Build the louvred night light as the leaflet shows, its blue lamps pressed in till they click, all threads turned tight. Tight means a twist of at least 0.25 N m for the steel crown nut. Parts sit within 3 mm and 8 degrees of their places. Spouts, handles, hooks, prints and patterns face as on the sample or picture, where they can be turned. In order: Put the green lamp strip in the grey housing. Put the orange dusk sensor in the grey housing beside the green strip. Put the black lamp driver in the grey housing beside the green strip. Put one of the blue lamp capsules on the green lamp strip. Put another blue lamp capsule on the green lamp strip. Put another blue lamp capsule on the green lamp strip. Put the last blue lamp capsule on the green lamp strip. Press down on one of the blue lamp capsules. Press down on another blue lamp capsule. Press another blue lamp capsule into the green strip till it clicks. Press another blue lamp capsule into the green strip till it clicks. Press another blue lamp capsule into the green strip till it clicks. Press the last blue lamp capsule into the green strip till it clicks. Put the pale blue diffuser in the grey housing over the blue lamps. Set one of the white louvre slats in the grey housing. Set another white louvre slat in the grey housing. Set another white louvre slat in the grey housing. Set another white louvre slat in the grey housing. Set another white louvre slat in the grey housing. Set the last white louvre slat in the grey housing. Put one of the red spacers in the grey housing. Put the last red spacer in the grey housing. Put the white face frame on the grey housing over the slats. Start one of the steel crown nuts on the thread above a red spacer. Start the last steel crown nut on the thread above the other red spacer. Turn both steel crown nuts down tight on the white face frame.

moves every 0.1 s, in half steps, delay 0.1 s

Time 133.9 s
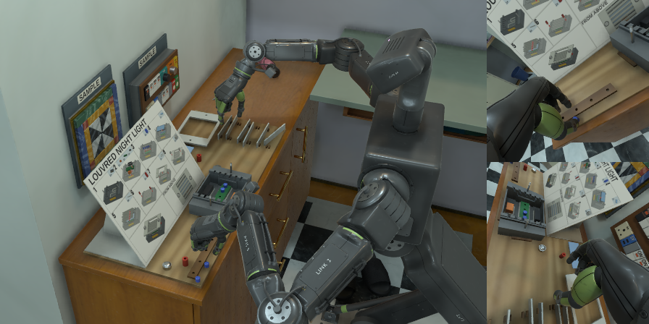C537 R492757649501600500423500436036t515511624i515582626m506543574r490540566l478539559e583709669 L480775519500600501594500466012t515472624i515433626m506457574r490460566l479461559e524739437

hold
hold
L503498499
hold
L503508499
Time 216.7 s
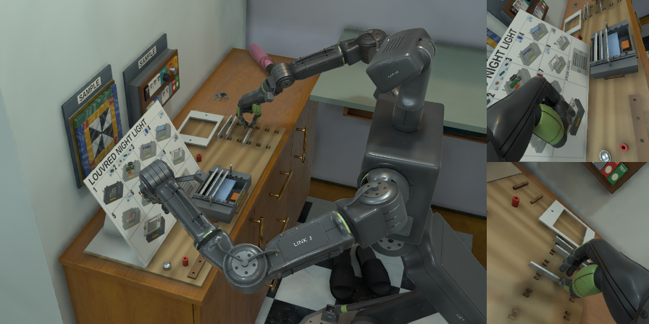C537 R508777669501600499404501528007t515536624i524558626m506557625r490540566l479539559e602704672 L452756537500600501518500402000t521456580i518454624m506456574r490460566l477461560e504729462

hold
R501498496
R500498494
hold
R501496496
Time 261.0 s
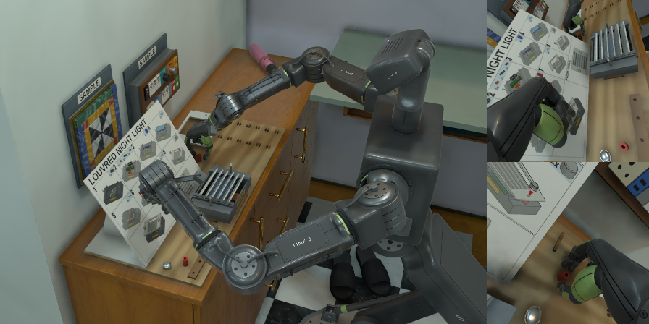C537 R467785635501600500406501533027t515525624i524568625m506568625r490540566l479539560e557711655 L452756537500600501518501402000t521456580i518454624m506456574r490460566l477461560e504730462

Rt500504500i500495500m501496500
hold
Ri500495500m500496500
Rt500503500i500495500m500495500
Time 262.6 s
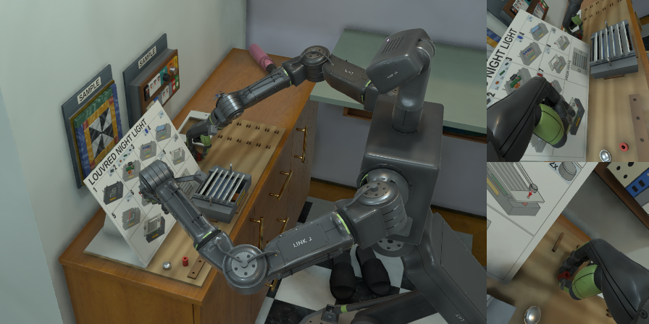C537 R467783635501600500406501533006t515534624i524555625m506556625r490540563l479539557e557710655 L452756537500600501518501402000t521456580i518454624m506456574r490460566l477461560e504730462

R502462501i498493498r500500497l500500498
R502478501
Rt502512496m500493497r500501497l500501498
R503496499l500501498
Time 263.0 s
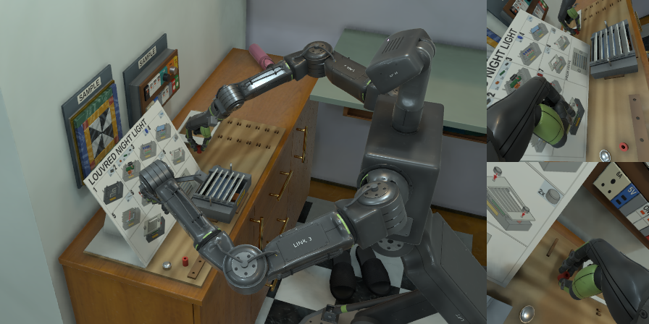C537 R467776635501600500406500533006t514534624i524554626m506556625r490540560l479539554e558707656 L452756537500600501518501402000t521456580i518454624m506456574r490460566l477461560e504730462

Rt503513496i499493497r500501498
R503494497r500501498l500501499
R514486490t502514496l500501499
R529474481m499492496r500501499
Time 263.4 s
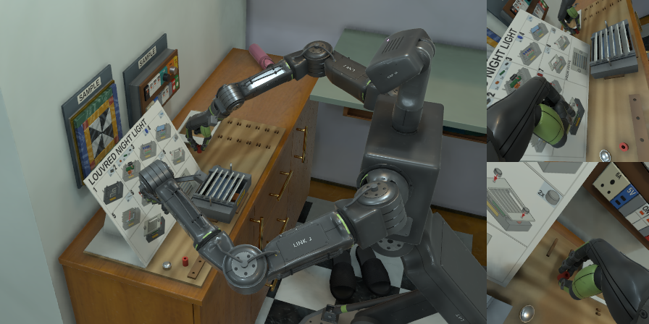C537 R468776634501600500406501533006t515534624i524554625m507556625r490541557l478541552e559707656 L452756537500600501518501402000t521456580i518454624m506456574r490460566l477461560e504730462

R546460468501500503500t502514495r500501499l500501499e522476515
R559450456500500504500e528468517
R567452446500500504500t503516495i497492497r499502499
R569464440
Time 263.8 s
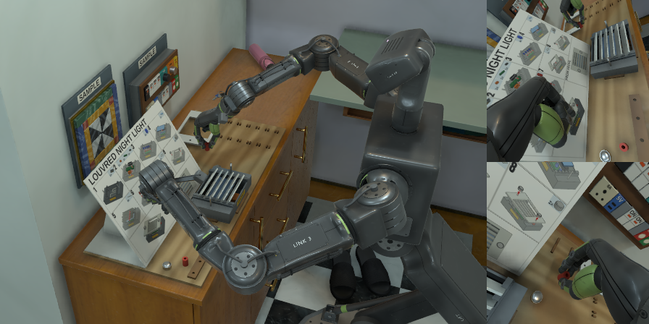C537 R476768628499600501406499533005t515535624i524554625m506555625r490542556l478542551e564702659 L452756537500600501518501402000t521456580i518454624m506456574r490460566l477461560e504730462

R567480435499500502500t502515495
R562492431499500502500i498491496
R545500436499500502500e485498490
R529502447e478494485
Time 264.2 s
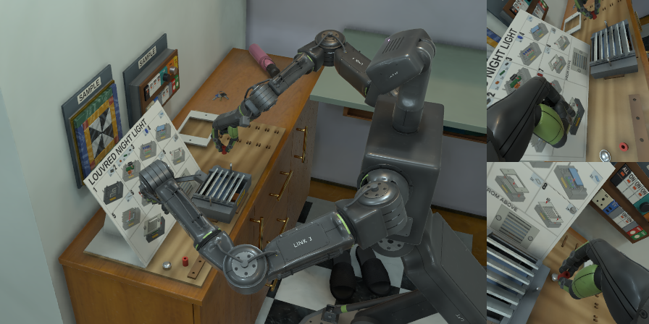C537 R490763615496600501406496533005t516535624i523555625m506556625r489543556l478542551e567700661 L452756537500600501518501402000t521456580i518454624m506456574r490460566l477461560e504730462

R514504467502500501500
R507508488500500500500
Rt500509497i498494498m500495498
hold
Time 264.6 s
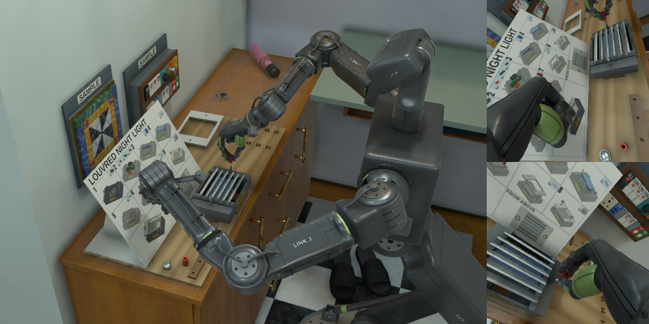C537 R493764607495600501406495533005t516535624i524554625m506556625r489543556l478542551e563700659 L452756537500600501518501402000t521456580i518454624m506456574r490460566l477461560e504730462

Rt499509497
hold
R501498498
R501500498501500498500
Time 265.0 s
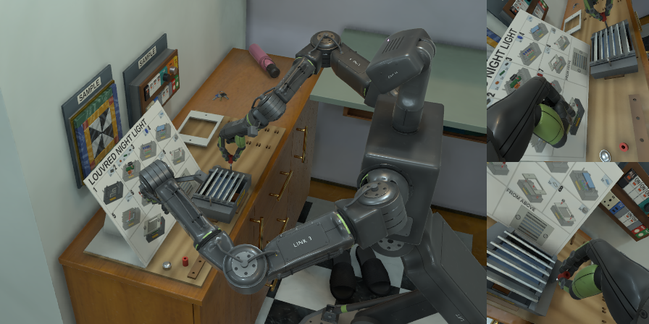C537 R493765607496600501406496533005t515535624i523555625m506556625r489543556l478542551e564700659 L452756537500600501518501402000t521456580i518454624m506456574r490460566l477461560e504730462

R503502499
R502506501501500498500
R504510501
R503508499
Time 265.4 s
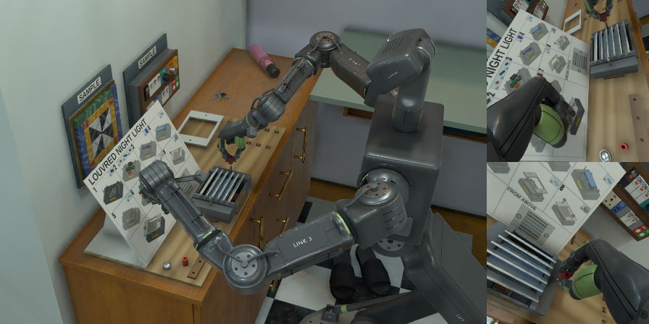C537 R493766607497600501406497533005t515535624i523554625m506556625r489543556l478542551e563700658 L452756537500600501518501402000t521456580i518454624m506456574r490460566l477461560e504730462

hold
hold
hold
R502518501
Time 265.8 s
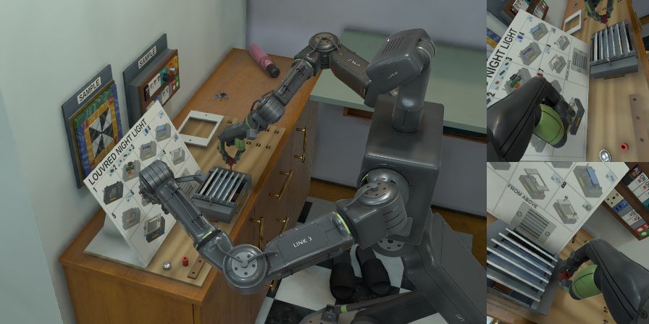C537 R493767607497600501406497533005t515535624i523554625m506556626r489543556l478542551e563701658 L452756537500600501518501402000t521456580i518454624m506456574r490460566l477461560e504730462

R502536501
R502540501
R503530499
R503516499
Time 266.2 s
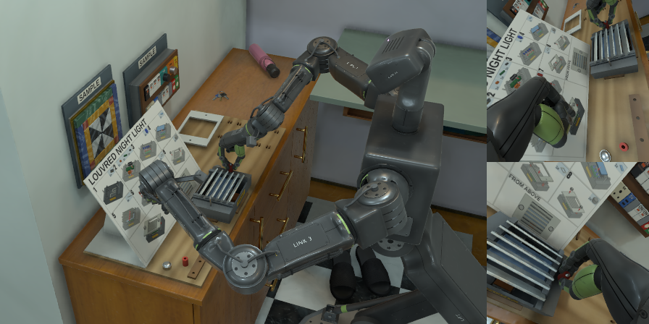C537 R493774607497600501406497533006t515535624i523554625m506556626r489543556l478542551e562705658 L452756537500600501518501402000t521456580i518454624m506456574r490460566l477461560e504730462

hold
Rt501511497i499494498m500493497
Rt501512496i499493497m500492496
Rt501514495i499492497
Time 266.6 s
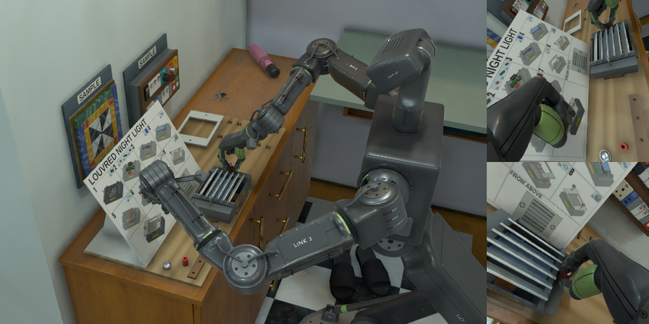C537 R494775607497600501406497533005t515535624i524554625m506556626r489543556l478542551e562706658 L452756537500600501518501402000t521456580i518454624m506456574r490460566l477461560e504730462

Lt500500508i499490503m500500504
Rm500491496 Lt498508529i499472506m499495523
Lt496532543i501455504m499478542l501500500
Lt495549534i503455499m500446544
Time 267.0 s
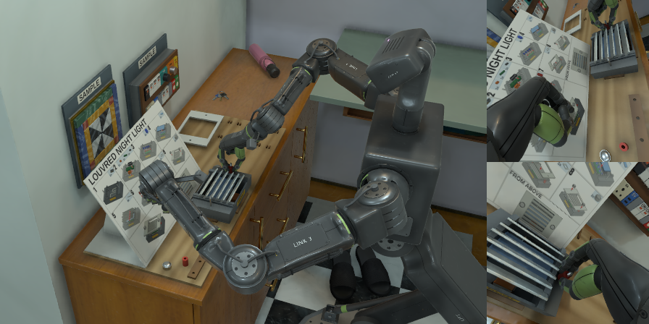C537 R494775607497600501406497533005t515535623i525554625m506556626r489543556l478542551e562706658 L452756537500600501518501402000t520458599i517437628m505455589r490460566l477461560e504730462

Lt496548515i506468496m501448527
Lt498528501i505481496m501465510
Lt499513498i504489497m501482500
hold
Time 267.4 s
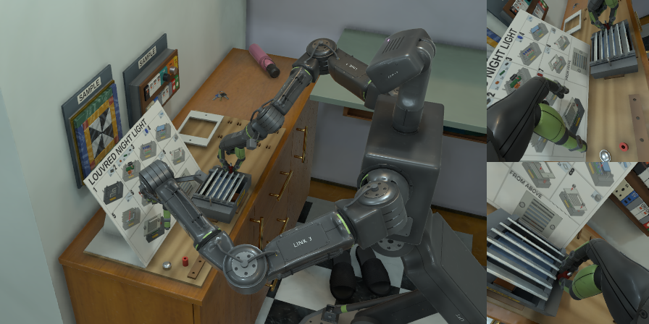C537 R494775607497600501406497533005t515535623i525554625m507556626r489543556l478542551e562706658 L452756537500600501518501402095t515509624i522397625m506401626r490460566l478461560e504730462

Rt501512497i498494498m499492496 Lt500498501i501502501m500500499
Rt501506498i499497499m499496498 L510508491500496500500t500489501i500511501m500511500
Rt500499500i500501500m500501500 L518522479500490500500t500489501i500511501m500512500
Rt500498500i500503500m501503500 L529542462500484500500t500488501i500511500m500512500
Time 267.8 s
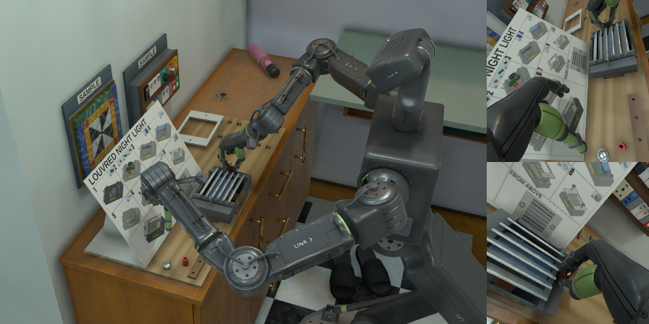C537 R494775607497600501406497533006t515534624i525554625m506556626r489543556l478542551e562706658 L453757536500600501520501402089t515507624i524403626m506402626r490460566l478461560e505730461

Rt500496500i500505500m501505500 L539558448500478500500i500510500m500512500
Rt500492500i500512500m500510500r500499502l500499501 L544562446500476500500t500496499i500510500m500512500
Ri500512500r500498506l501498505 L540556451500476500500t500498498i500510500m500512500
Rt500498501m499505500r500498504l500498504 L531544463500482500500t500494499i500510500m500512500
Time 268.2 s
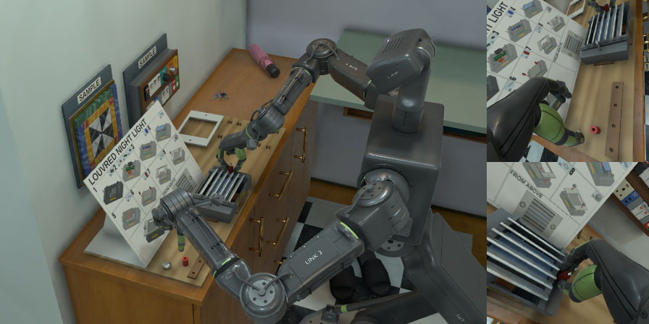C537 R494775607497600501406497533019t515528624i524562625m507564626r490543557l478541551e562706658 L461769525500600501536501407065t515496625i524415626m506417626r490460566l478461560e514736447

Ri499505500r500498506l501498506 L522530474500488500500t500490500i500511500m500512500
R500488500i499500500m500499499r500499505 L514514486500494500500t500489500i500512500m500505500
R502476501m500499500r500499505l501500504 Lt500489500i500506500m500505500
R501464503i500498500r500500502l501500502e507476505 Lt500490500i500505500
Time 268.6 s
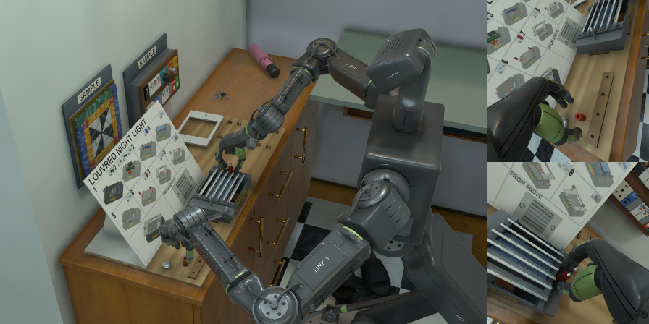C537 R493774607497600501406497533024t515528625i524568625m506566625r490540564l478539558e562706658 L465775520500600501543501410042t515486625i524429626m506429626r490460566l478461560e520737440

R503458503500498500500r500500501e507474503 L502498501t500497500m500501500
R501458513500488500500e523476513 Lt500497499i500505499m500504499r500500499l501499499
R501460530501474498500 Lt500495500i500501500m500501500r500500499
R500460545501466498500 Lt500495499i500502499m500503499
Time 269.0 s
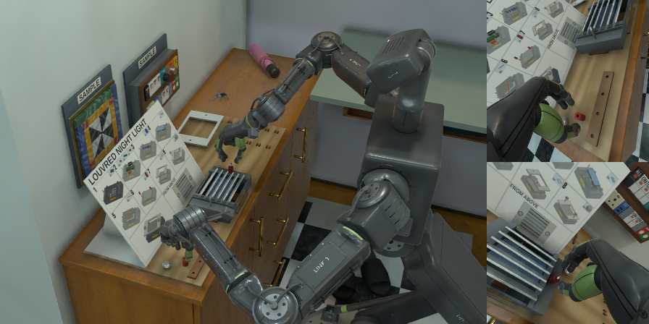C537 R493766609497600501404497527023t515528625i524566625m506566626r490540566l479539559e564701659 L465775520500600501543501410031t515479624i524433625m506432625r490460566l479461560e520737439

R499462549498462499500 Lt500499500i500499500m500499500r500500501
R501470549498460499500 Lt500498500i500499500
R500476551501460498500
R499484553501460498500
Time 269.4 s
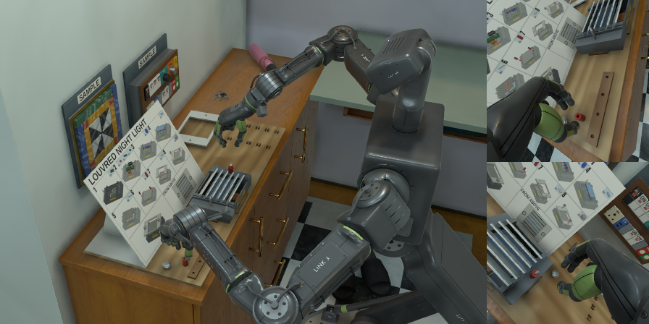C537 R493759619498600499400498499023t515528625i524566625m506566626r490540566l479539559e576698666 L465775520500600501543501410028t515475624i524433625m506432625r490460566l479460559e520737440

R500490558501460498500
R499496559502460501500
R500498558502460501500
R500498558501460498500
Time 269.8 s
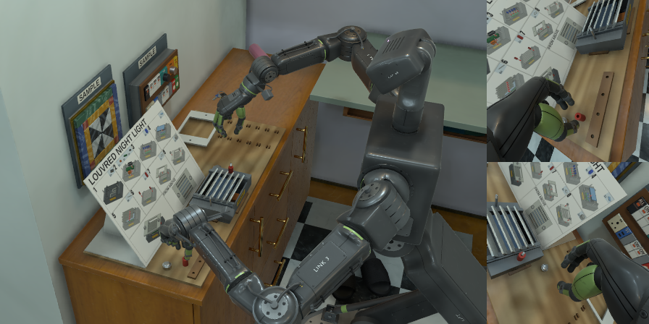C537 R492758631499600499404499471023t515528625i524566625m506566626r490540566l479539559e584700669 L465775520500600501543501410027t515474624i524432625m506432625r490460566l479460559e520737440

R500498558501460498500e502510501
R501498556503462499500e490510498
R500498551503464499500e486514497
R500498539502470501500e484508496
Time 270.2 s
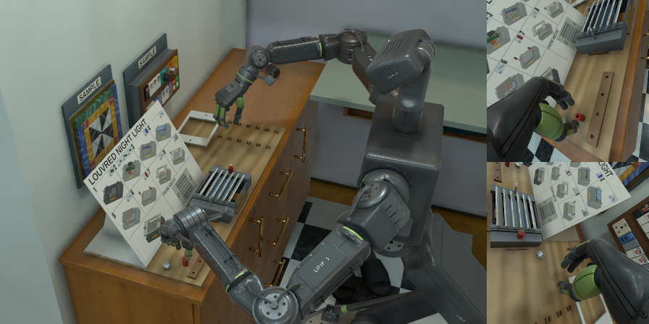C537 R492757644501600500416501446023t515528625i524566625m506566626r490540566l479539559e585703669 L465775520500600501543501410027t515474624i524432625m506432625r490460566l479460559e520737440

R501500526500478500500
R501496513500488500500
hold
hold
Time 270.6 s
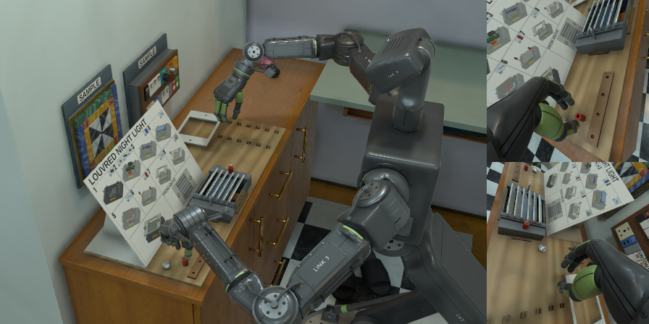C537 R492757649501600500424500435023t515528625i524566625m506566626r490540566l479539559e582704668 L465775520500600501543500410027t515474624i524432625m506432625r490460566l479460559e520737440

L503514499
L503532499500498500500
L502536501
L500528500
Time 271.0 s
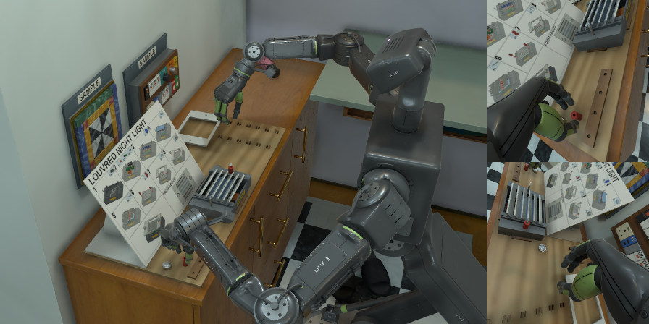C537 R492757649501600500424501435023t515528625i524566625m506566626r490540566l479539559e582704668 L465780520500600500544500410027t515474624i524432625m506432625r490460566l479460559e521738440

L503516499
L503504499
hold
Lt500495500i500505500m500504500
hold
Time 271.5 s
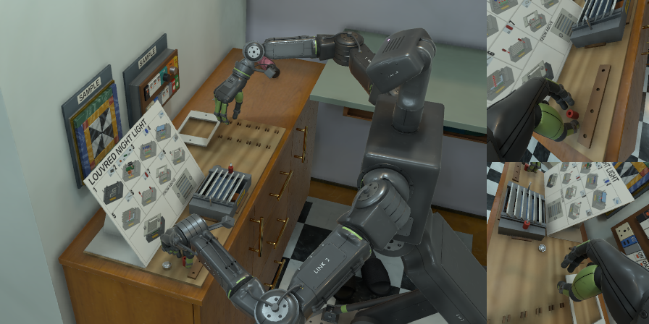C537 R492757649501600500424501435023t515528625i524566625m506566626r490540566l479539559e582704668 L465783520500600500544500410027t515474624i524432625m506432625r490460566l479460559e522740440

Li500505500m500505500
Lt500496500i500505500m500505500
Lt500496500i500505500m500505500
Lt500496500i500506500m500505500
